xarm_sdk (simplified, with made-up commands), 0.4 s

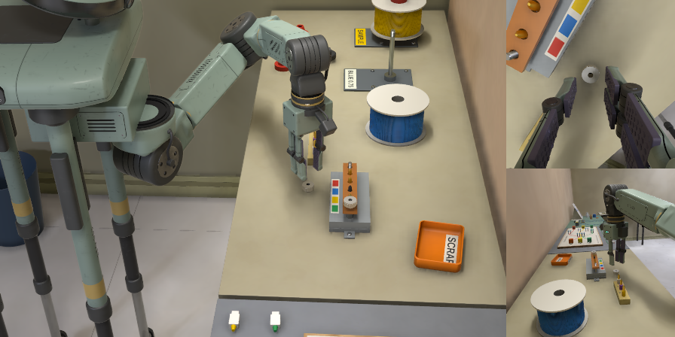R 560 -34 786, 0 0 -100, -84 -54 0, 32. Base. Camera 579 -1369 1719, -8 81 -58, 100 7 -4
arm.set_servo_cartesian([559.8, -34.3, 786.5, -180.0, -0.3, -57.4])
arm.set_gripper_position(227)
base.move(0.0, 0.0, 0.0)

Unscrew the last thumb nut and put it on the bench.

arm.set_servo_cartesian([583.9, -70.0, 818.8, -180.0, -0.2, -74.2])
base.move(-0.2, 0.1, 0.0)
